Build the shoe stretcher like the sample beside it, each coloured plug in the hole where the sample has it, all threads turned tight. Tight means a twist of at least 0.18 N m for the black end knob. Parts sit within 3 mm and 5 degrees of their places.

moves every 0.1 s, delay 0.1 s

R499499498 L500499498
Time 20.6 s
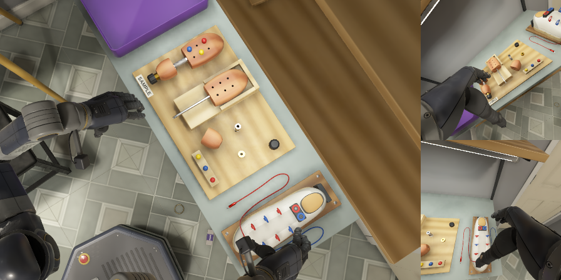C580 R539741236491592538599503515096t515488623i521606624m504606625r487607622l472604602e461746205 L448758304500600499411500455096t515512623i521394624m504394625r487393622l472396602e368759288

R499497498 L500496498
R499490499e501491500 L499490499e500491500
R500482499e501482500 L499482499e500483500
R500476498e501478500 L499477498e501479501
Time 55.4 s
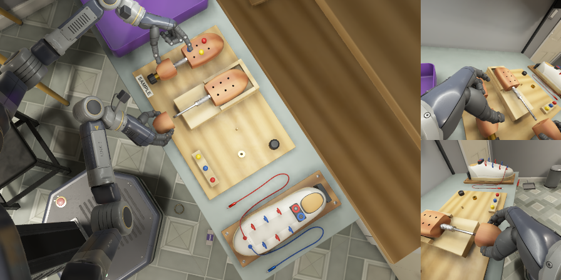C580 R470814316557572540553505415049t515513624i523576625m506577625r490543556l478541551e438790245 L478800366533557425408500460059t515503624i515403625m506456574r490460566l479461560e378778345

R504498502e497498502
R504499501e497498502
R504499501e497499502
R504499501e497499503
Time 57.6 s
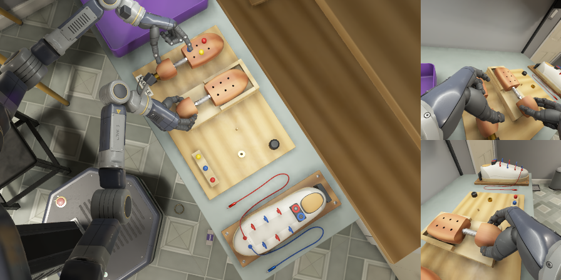C580 R488814327557572540554504416049t515513624i523576625m506577625r490543556l478541551e440783253 L478800366533557425408500460059t515503624i515403625m506456574r490460566l479461560e378778345

hold
hold
hold
R500500499t501523496i499489498m501489497
Rt500508500i500496500m500496500
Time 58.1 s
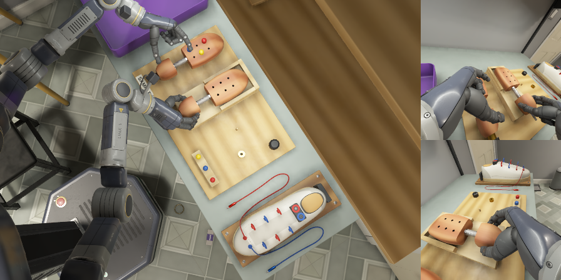C580 R489814328557572540554504416049t515513624i523576625m506577625r490543556l478541551e440782254 L478800366533557425408500460059t515503624i515403625m506456574r490460566l479461560e378778345

Rt500499500i500501500m500501500
Rt500498500i500502500m499502500
Rt500497500i500503500m500503500
Rt500497500i500504500m500504500
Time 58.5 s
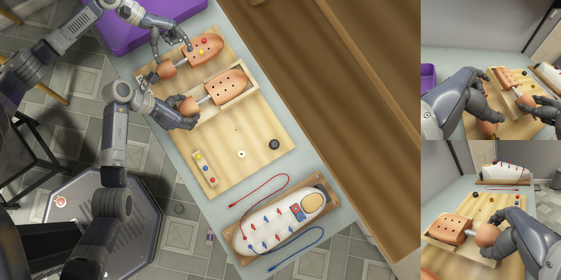C580 R489814328557572540554504416054t515510624i524578625m506579625r490543556l478541551e440782254 L478800366533557425408500460059t515503624i515403625m506456574r490460566l479461560e378778345

Rt500491500i500512500m500511500r500498504l500500503
Rt500489500i500514500m500514500r500499503l500499503
Rt500492500r500498507l501498506
Rm501505500l500499503
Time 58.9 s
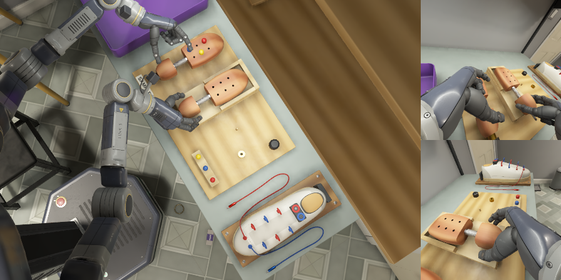C580 R489814328557572540554504416076t515501624i524591625m506591626r490542559l478541554e440782254 L478800366533557425408500460059t515503624i515403625m506456574r490460566l479461560e378778345

R499498498r500500504l500500503
R498494497r500500502l500500502
R496488496r500500502
R494480495
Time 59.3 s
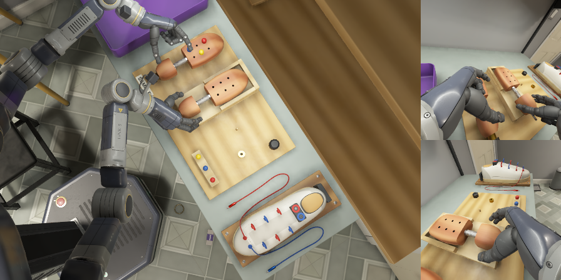C580 R488812327557572540554504416080t514499624i524594625m507594625r490541564l478540558e440782254 L478800366533557425408500460059t515503624i515403625m506456574r490460566l479461560e378778345

R492474494r500500502l501500501
R493478494
R496485495
R498492497l500499501
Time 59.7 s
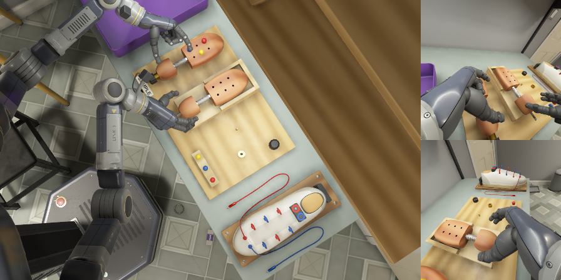C580 R486803326557572540554504416080t514499624i524594625m507594625r490541566l479540559e440783253 L478800366533557425408500460059t515503624i515403625m506456574r490460566l479461560e378778345

hold
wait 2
Ri500501500m500499500
Rt501498500i498504500m499487497
Rt501494500i495508500m498464483
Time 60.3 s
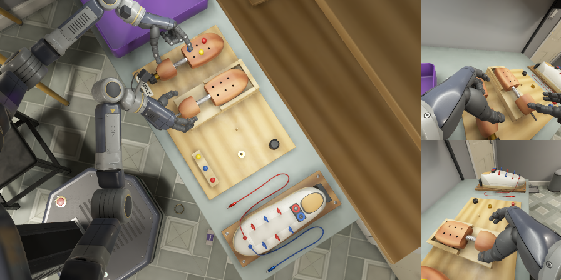C580 R485802325557572540554504416080t514499624i524594625m507594625r490541566l479539560e440783253 L478800366533557425408500460059t515503624i515403625m506456574r490460566l479461560e378778345

Rt500491499i493510499m499454460
Rt500491498i494507498m501467456
Rt500495499m501486472
hold
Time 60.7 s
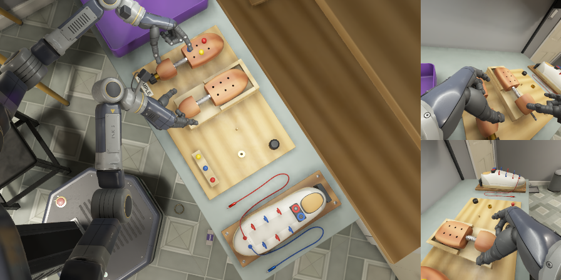C580 R485802325557572540554504416070t515490624i517604624m505547589r490541566l479539560e440783253 L478800366533557425408500460059t515503624i515403625m506456574r490460566l479461560e378778345

Rm500499494
hold
R501499498t500504501i499496500
R503499496500498500500t500511501i499489500
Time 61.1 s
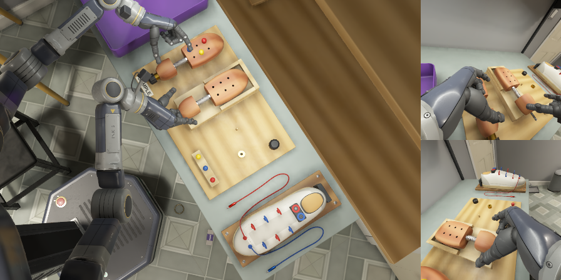C580 R485802325557572540554504416070t515488623i516602625m506544575r490541566l479539560e440783253 L478800366533557425408500460059t515503624i515403625m506456574r490460566l479461560e378778345

R507498492500496500500t500512501
R514497487500493500500t500513500i500494499
R521498482501489499500t500512500i500492499
R527502476500485499500t499511500i500495500
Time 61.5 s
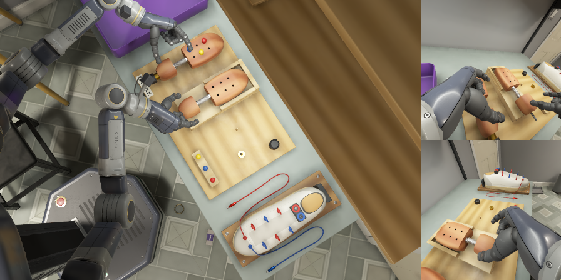C580 R489801323554572543559504419051t515501624i515590625m506544574r490541566l479539560e442786249 L478800366533557425408500460059t515503624i515403625m506456574r490460566l479461560e378778345

R532505472500483499500t500506500i500495500
R534508470500482499500t500501500
R535511470500481498500t501507500i501491500m500500499r500500498l500501499
R534512471500481498500t500501500i500498500m501500500r500500499
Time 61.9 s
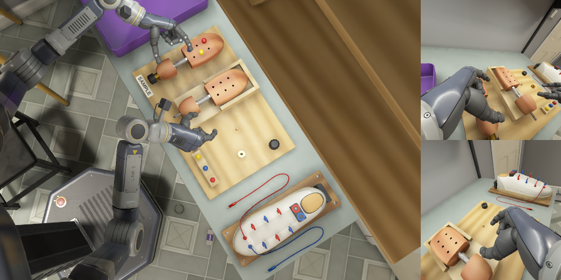C580 R502804312542572555577503437039t515510624i515584625m506544574r490541566l479539560e446797230 L478800366533557425408500460059t515503624i515403625m506456574r490460566l479461560e378778345

R532512473500483499500t500510499i501490499m500500499r500500499
R529512475500484499500t500498500i500503500m500500501r500500501l501500501
R527513477500485499500
R524513480501487499500
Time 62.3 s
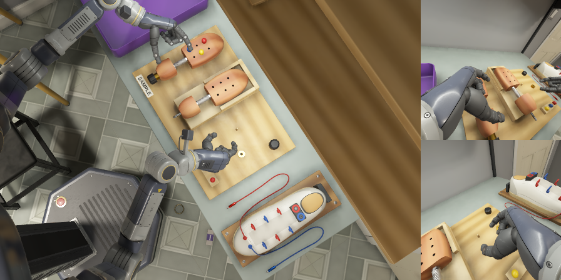C580 R516809301527571565592502460029t515517624i516576625m506544574r490541565l478540559e443803214 L478800366533557425408500460059t515503624i515403625m506456574r490460566l479461560e378778345

R522512482501488499500
R518512484500489499500
R515511487500491499500
R510508491500493499500
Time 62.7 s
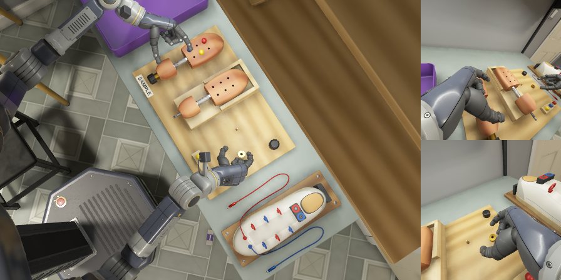C580 R526815293515571569598501478036t515512624i515582625m506544575r490541566l479539560e441804208 L478800366533557425408500460059t515503624i515403625m506456574r490460566l479461560e378778345

R506505493500496499500
R503502496
hold
hold
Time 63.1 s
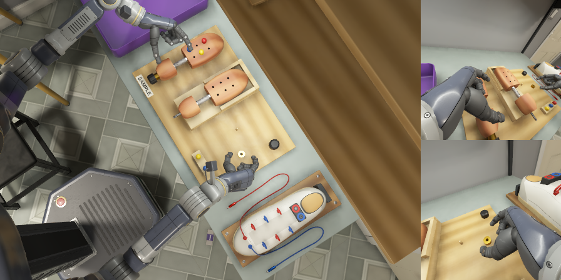C580 R529818291511571570599500485036t515512624i515582625m506544575r490541566l479539560e441804207 L478800366533557425408500460059t515503624i515403625m506456574r490460566l479461560e378778345

hold
hold
hold
R499500500
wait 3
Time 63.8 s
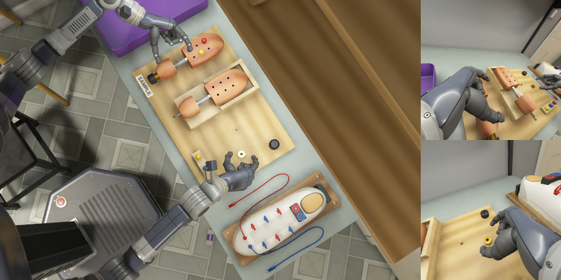C580 R529818291511571570599500485036t515512624i515582625m506544575r490541566l479539560e441804207 L478800366533557425408500460059t515503624i515403625m506456574r490460566l479461560e378778345

R499501499t500505500i500495500
R500503500500499500500
R500507501t500505500i500495500
R500510501t500504500i500495500
R500511501t500504500i500495500
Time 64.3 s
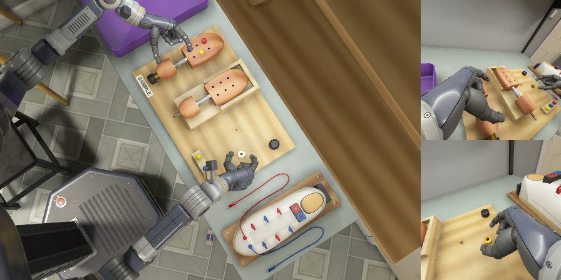C580 R529820292510571570599500486029t515516624i515577625m506544575r490541566l479539560e441804207 L478800366533557425408500460059t515503624i515403625m506456574r490460566l479461560e378778345

R500511502i500495500
R500511502t500504500i500495500
R500510501t499504500i499495500
R500507500t499504500i499495500
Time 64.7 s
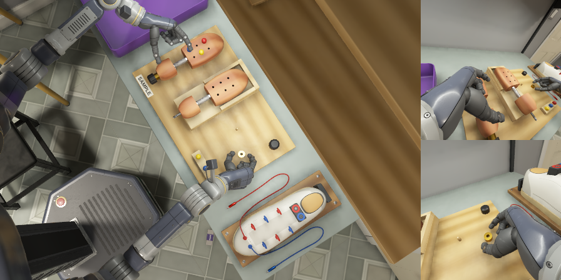C580 R529825293510571570599500486022t516520624i515572626m506544575r490541566l479539560e441804207 L478800366533557425408500460059t515503624i515403625m506456574r490460566l479461560e378778345

R500505500t500505500i500494500
Rt500505500i500494500
Rt500505500i501494500
Rt499506500i500494500
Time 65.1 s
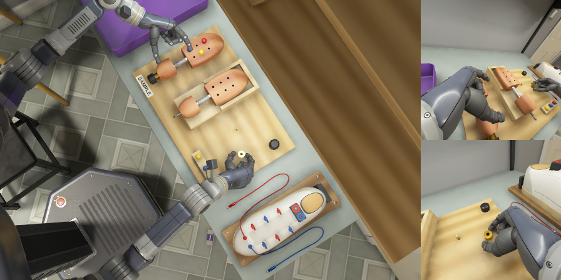C580 R529827293510570570599500486015t516524625i515565626m506544575r490541566l479539560e441804207 L477800366533557425408500460059t515503624i515403625m506456574r490460566l479461560e378778345

Rt499506500i501493500
Rt499506500i501493500
Rt499503499i500497499
Rt499508497i501492497m500500499r500500499l500500499
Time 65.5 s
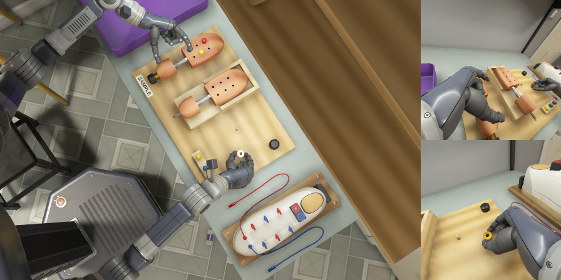C580 R529827293510570570599500486009t516528625i516560627m506544575r490541566l479539560e441804207 L478800366533557425408500460059t515503624i515403625m506456574r490460566l479461560e378778345

Rt500514496i502487495m500500497r500500497l500500497
R499499499t501518495i503484494
R500497499t500518495i502486495m500500497r500500497l501500497
R500494499t500515496i502488496m500500497r500500497l501500498
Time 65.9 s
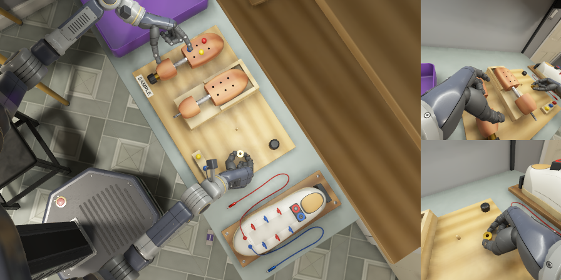C580 R529827293510571570599500486008t516528625i516559626m506544572r490541564l479539558e441804207 L478800366533557425408500460059t515503624i515403625m506456574r490460566l479461560e378778345

R500491499t500510498i501492498m500500497r500500497l501500498
R499491499t501508498i501493498m500500497r500500497l500500498
R499493499m500500497r500500497l500500498
Rm500500497r500501498l500501498
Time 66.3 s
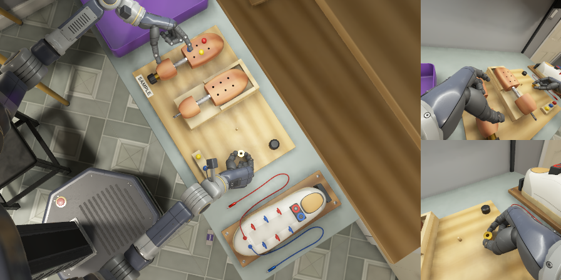C580 R529824293510571570599500485008t515529625i516560626m506544569r490540561l479540555e441804207 L478800366533557425408500460059t515503624i515403625m506456574r490460566l479461560e378778345

Rm500500497
hold
Rr499501499
R500498499500499500500
R499494499499498500500
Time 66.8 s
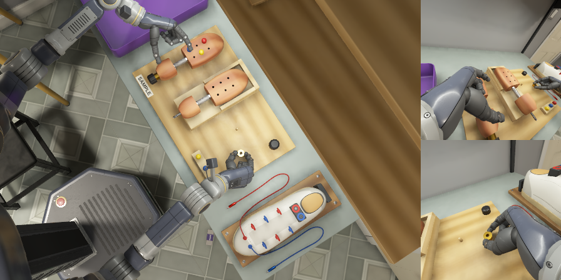C580 R529823293510571570599500486008t515529625i516560626m506544565r490541559l479541553e441804207 L478800366533557425408500460059t515503624i515403625m506456574r490460566l479461560e378778345

R497489500498497500500
R495485501495493501500
R493482503492489501500
R490482505489484500500
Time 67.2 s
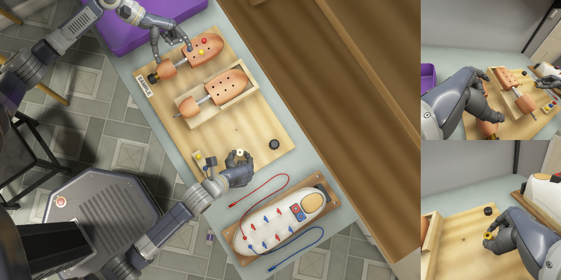C580 R528819294506574567600500492008t515529625i516560626m506544565r490542558l479541553e443804208 L478800366533557425408500460059t515503624i515403625m506456574r490460566l479461560e378778345

R486483506486480499500
R482484507484476497500
R479485509483473496500t502509498i501491497
R475486511482471493500t502508498i501492497
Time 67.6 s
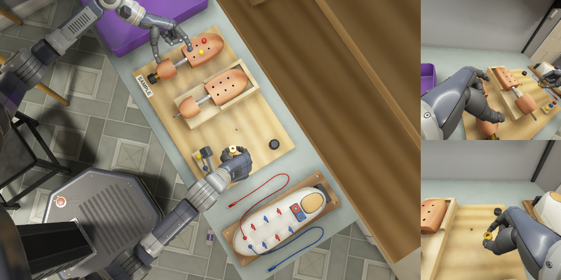C580 R521813296490586550598499521008t515529625i516560626m506544565r490542558l479541553e450802212 L478800366533557425408500460059t515503624i515403625m506456574r490460566l479461560e378778345

R472488512481470491500t502510498i501491497
R469490513481469488500t501509498i501492498m500500499r500501499l500501499
R467491513483468486500t501510498i502491498
R467493513485468484500t500508498i501492498
